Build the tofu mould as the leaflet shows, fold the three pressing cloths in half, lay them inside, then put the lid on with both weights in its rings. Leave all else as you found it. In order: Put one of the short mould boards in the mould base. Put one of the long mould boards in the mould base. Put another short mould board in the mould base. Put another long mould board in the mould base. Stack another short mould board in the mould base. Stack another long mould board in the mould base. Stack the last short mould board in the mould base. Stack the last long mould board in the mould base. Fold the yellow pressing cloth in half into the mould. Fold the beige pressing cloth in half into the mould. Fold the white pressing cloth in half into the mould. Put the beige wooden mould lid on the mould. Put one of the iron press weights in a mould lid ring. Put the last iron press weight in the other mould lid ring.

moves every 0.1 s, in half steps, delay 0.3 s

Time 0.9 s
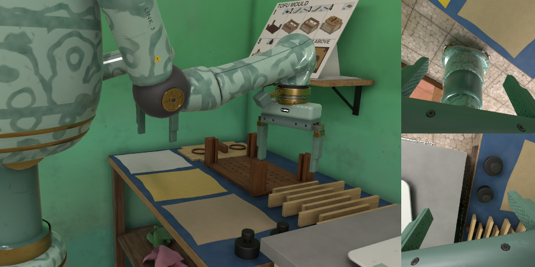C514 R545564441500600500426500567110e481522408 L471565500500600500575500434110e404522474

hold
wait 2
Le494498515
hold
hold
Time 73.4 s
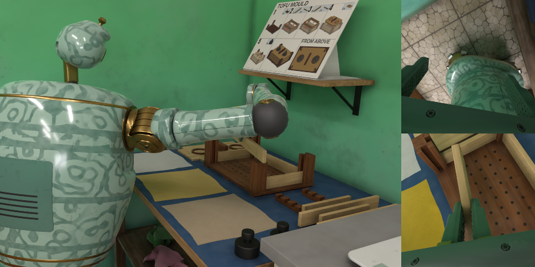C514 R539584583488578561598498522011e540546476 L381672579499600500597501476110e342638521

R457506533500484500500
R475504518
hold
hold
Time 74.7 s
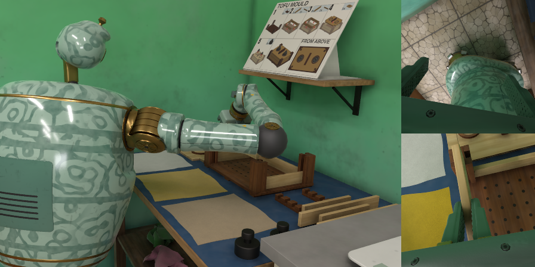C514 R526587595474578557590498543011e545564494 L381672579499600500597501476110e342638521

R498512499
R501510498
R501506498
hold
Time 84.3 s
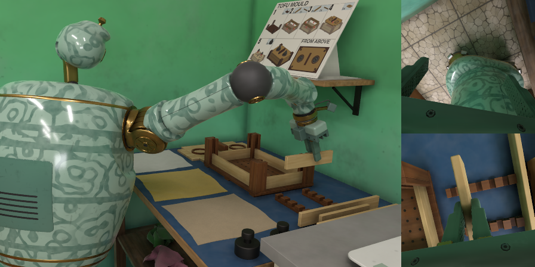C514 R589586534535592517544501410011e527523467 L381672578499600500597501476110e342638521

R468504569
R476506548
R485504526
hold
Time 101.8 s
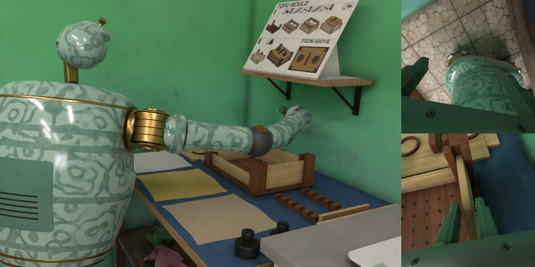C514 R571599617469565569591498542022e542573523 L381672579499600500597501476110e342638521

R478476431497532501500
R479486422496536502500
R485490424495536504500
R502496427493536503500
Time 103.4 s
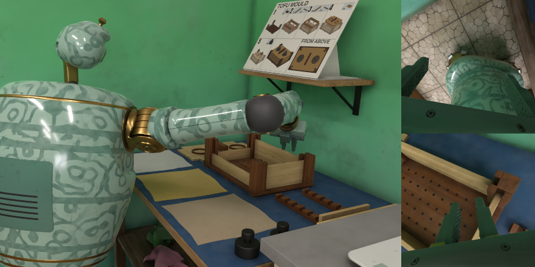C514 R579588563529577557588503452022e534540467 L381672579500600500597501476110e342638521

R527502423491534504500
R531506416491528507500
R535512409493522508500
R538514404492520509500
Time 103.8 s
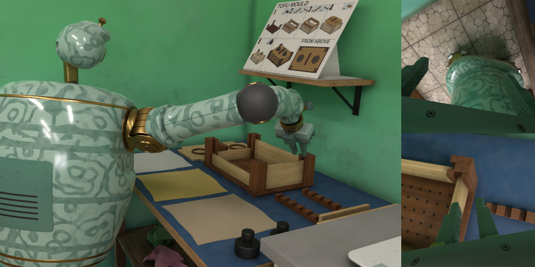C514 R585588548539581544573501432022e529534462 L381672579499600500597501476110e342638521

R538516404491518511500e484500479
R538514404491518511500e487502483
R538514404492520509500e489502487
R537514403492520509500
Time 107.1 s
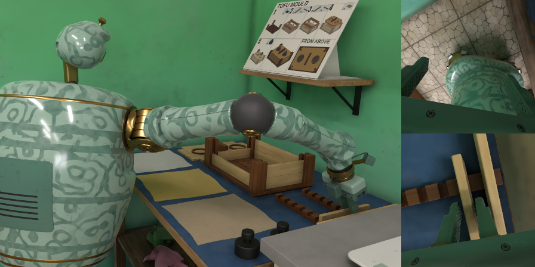C514 R606615496536592517543500410022e527540455 L381672579500600500597501476110e342638521

hold
R500478500
R499456502
R493432512
R486422527
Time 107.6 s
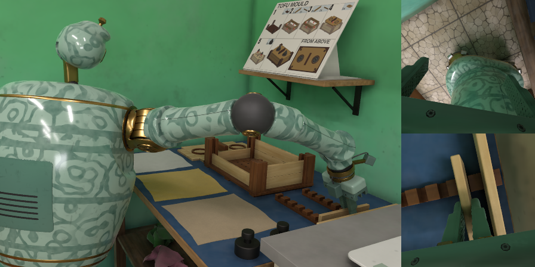C514 R607615496536592517543500410011e527540455 L381672578499600500597501476110e342638521

R479418543501498503500
R472424558e494472510
R468430565502498504500
R466438568
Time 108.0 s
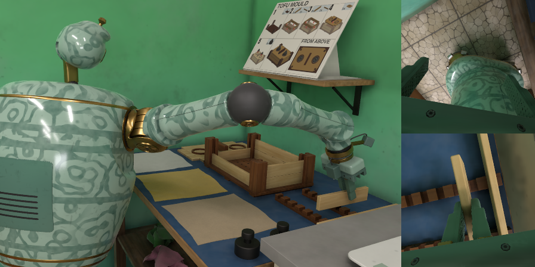C514 R605601500536592517543500410011e525535455 L381672578499600500597501476110e342638521

R462460575
R459482585
R456496590
R456498590
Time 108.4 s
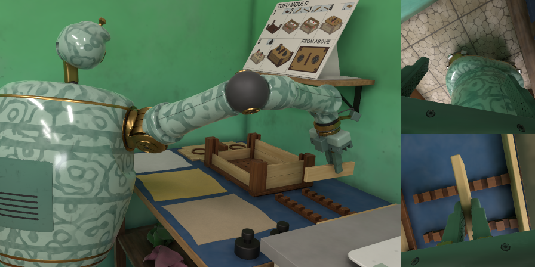C514 R598587513534592518544502410011e524528458 L381672579499600500597501476110e342638521

R456496590
R456496590
R456496590
R456496590
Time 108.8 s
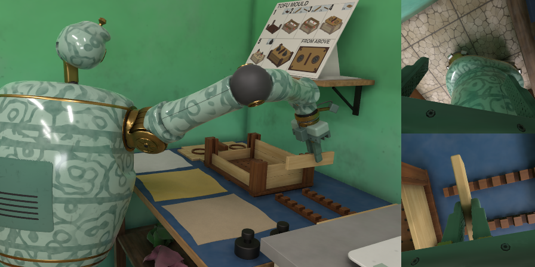C514 R588586534533592518544502410011e527525466 L381672579499600500597501476110e342638521

R456496590
R456498590
R456500590501500498500
R456500590
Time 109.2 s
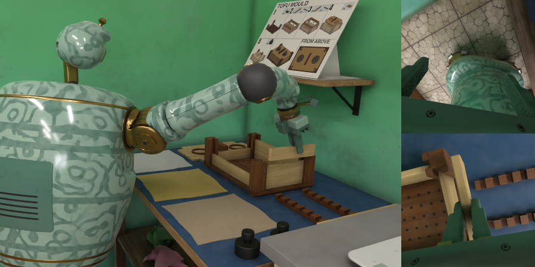C514 R580585551533593518544502410011e531525474 L381672579499600500597501476110e342638521

R458498589
R458496589
R458496589
R457498591
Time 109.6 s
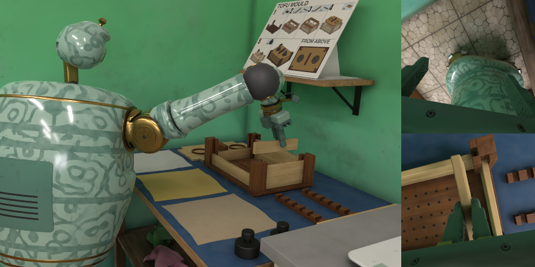C514 R569585572534592518544502410011e536525492 L381672579499600500597501476110e342638521

R457498591
R457496591501500498500
R459496592
R458496594
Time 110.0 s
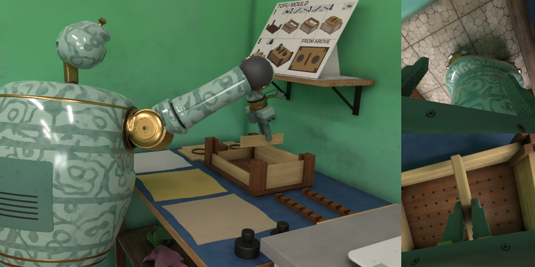C514 R560585591533593518544502410011e534521511 L381672579499600500597501476110e342638521

R456496593
R456496593e471518588
R458496594e477536582
R460498590501498498500e476544579
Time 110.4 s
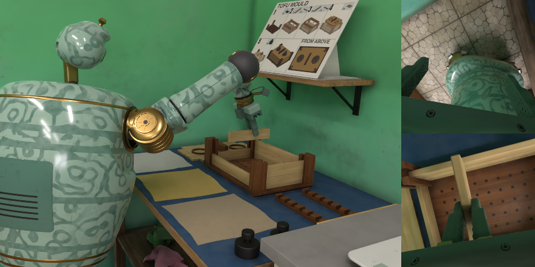C514 R552586608533593518544502410011e529519525 L381672579499600500597501476110e342638521

R465502575e476538565
R473504554e481532547
R488502528
hold
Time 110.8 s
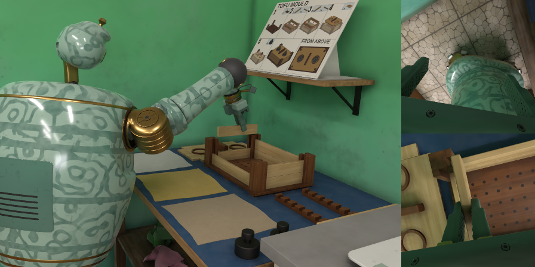C514 R542586628533593518544501410011e522527546 L381672579499600500597501476110e342638521

hold
hold
hold
hold
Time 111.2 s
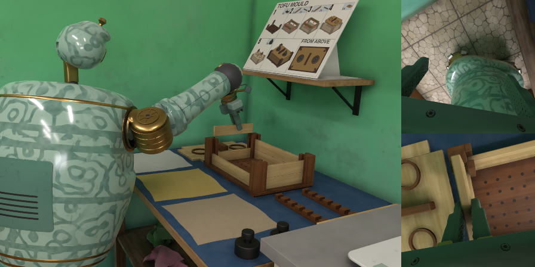C514 R541587632533592518544502410011e520529550 L381672579499600500597501476110e342638521

hold
R501496498
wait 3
R499502497
R500504496
R499506497500502500500
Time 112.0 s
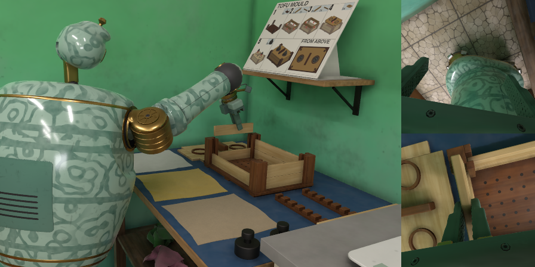C514 R541586632534592518544502410011e521529549 L381672579499600500597501476110e342638521

R499504497
R498506499
R500506500
R500508500
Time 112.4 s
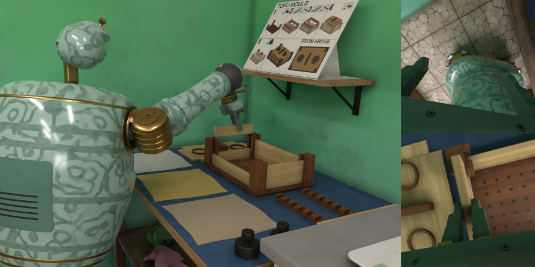C514 R541588631534592518544502410011e521530549 L381672579499600500597501476110e342638521

R498508499
R499510497
R499510497
hold
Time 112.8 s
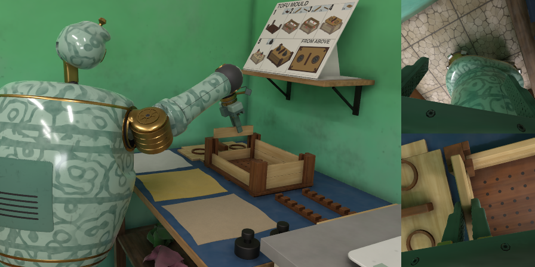C514 R541589632534592518544502410011e521530549 L381672579500600500597501476110e342638521

hold
R500498500
hold
hold
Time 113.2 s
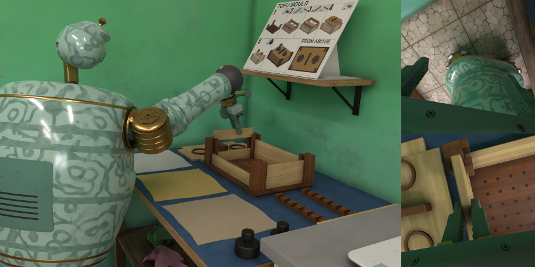C514 R541591631534592518544502410011e521531549 L381672579499600500597501476110e342638521

R498504499
R498508499502498501500
R498514499
R500516500
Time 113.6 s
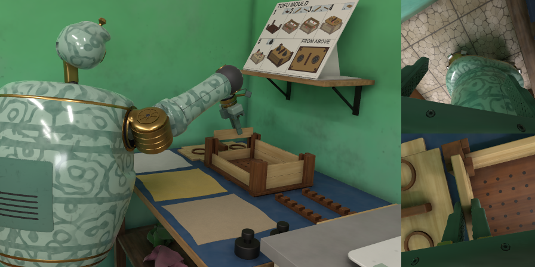C514 R541591632534592518544502410011e521531550 L381672579500600500597501476110e342638521

R500522500
R500528500
R500532500
R498530499
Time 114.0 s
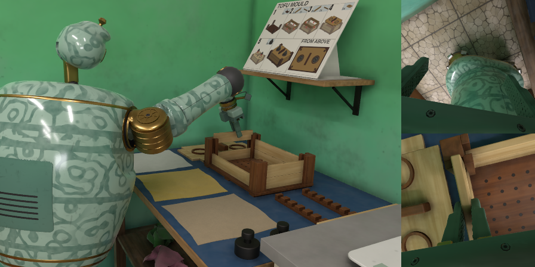C514 R541595632533592519544503410011e522533550 L381672579500600500597500476110e342638521

R498522499
R498516499
R500510500
R500506500
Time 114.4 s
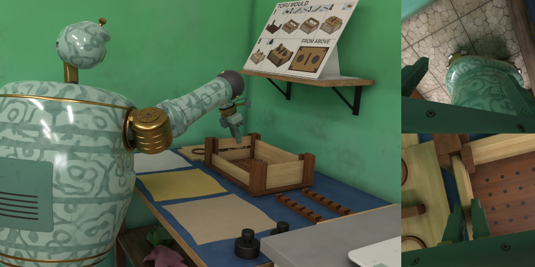C514 R541601632533592519544503410011e523535550 L381672579499600500597501476110e342638521

R498502499
R498500499
hold
hold
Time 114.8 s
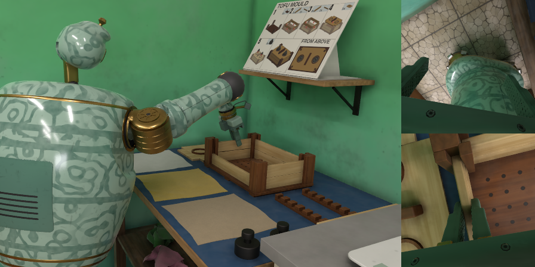C514 R541603632533592519544502410011e523536551 L381672579499600500597501476110e342638521

R500498500500500500512
hold
hold
R499500497
hold
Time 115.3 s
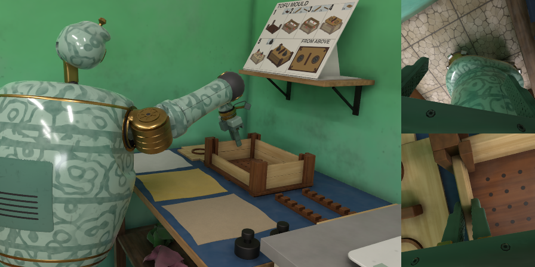C514 R541603632533592519544502410023e523536551 L381672579499600500597501476110e342638521

hold
hold
R500478500
R499456497
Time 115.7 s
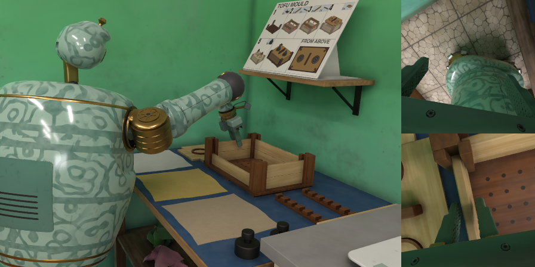C514 R541603632533592519544502410023e523536551 L381672579500600500597501476110e342638521

R501438487
R505438468499500497500e511466467
R511454439499502495500e529470440
R513476415500502493500
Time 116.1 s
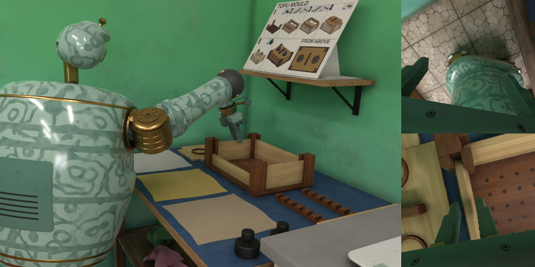C514 R541598631533592519544502410023e523534550 L381672579499600500597501476110e342638521

R519490402501502491500
R522492401
R530496404500500496500
R539498407
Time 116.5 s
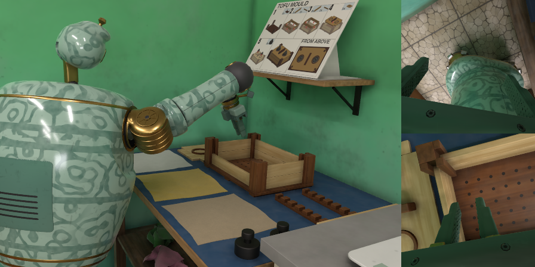C514 R544589616538590519544501410023e530527534 L381672579500600500597500476110e342638521

R544500407499500497500
R543500409499502497500e531534405
R541500408499500497500
R541500412499500497500
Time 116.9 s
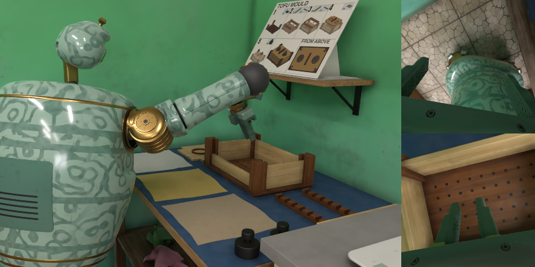C514 R550588599540589520544500410023e536527519 L381672579500600500597500476110e342638521

R534500427499500497500
R527500444
R524500452499500497500e512574453
R521498457e512598465
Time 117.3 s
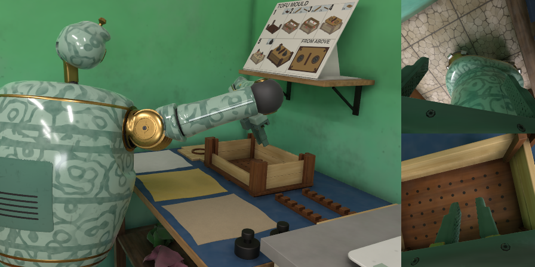C514 R560588579542588521544500410023e542539495 L381672578500600500597500476110e342638521

R513500466e504554474 Le500500500
R512500472498500499500e493490468
R514498469
R513500466
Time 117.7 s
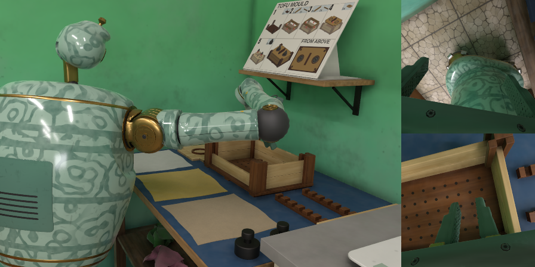C514 R564588571543588521544501410023e544552489 L381672578500600500597501476110e342638521

R514502469
R515500471501500498500
R520498458
R531498432501502498500
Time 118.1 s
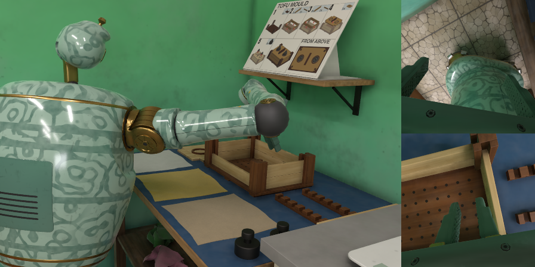C514 R567589565544588521544499410023e542547483 L381672579500600500597500476110e342638521

R543498416
R553500415500500504500
R559502421499500506500
R562504423496500507500e478498463
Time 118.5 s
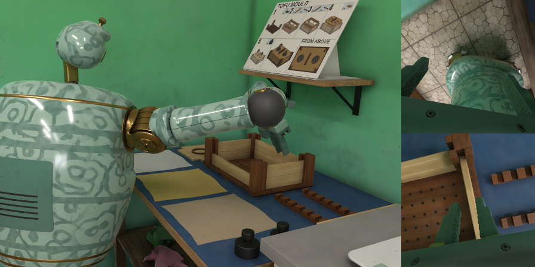C514 R573589552545587521543500410023e535537470 L381672579500600500597500476110e342638521

R562504423496500507500
R562504423496500507500
R560502422496502507500
R562502423496500507500
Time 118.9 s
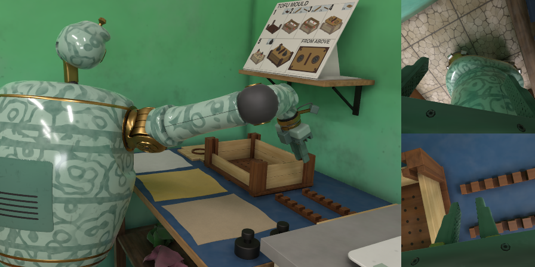C514 R586590536541589520544500410023e530536461 L381672579500600500597500476110e342638521

R562504423496500507500
R562504423497500505500
R560504422497500505500
R560502422497500505500e514518508
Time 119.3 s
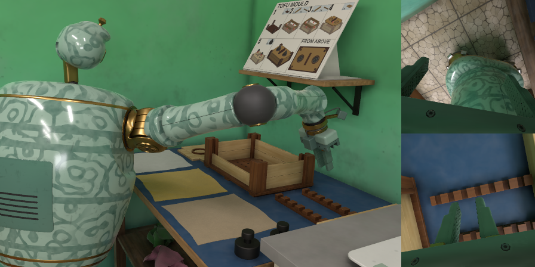C514 R597590521536591518543500410023e528536459 L381672579500600500597500476110e342638521

R562502423496502507500
R564502424496502507500
R555510435497500505500
R537524457
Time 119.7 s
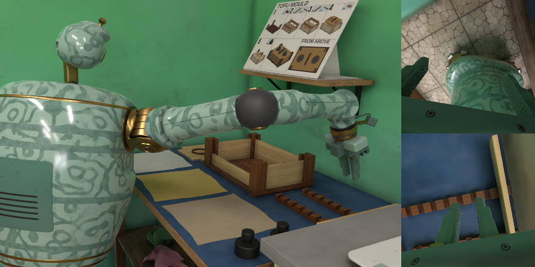C514 R612591503531594516543501410023e531539461 L381672578500600500597500476110e342638521

R521526477
R510514492
hold
hold
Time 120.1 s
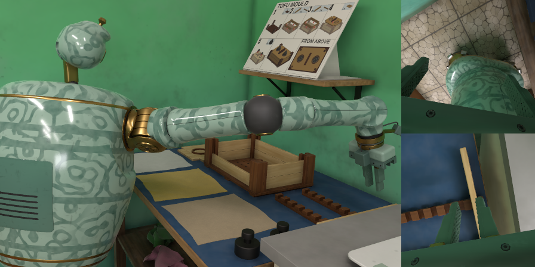C514 R620595494529595515543501410023e534542466 L381672578500600500597501476110e342638521

hold
hold
hold
R497500501
hold
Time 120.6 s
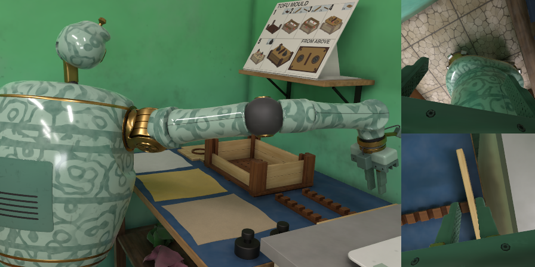C514 R621596493529595515543501410023e535543466 L381672579499600500597501476110e342638521

hold
R500498500
hold
R500500500
R500508500
R500518500
R500532500
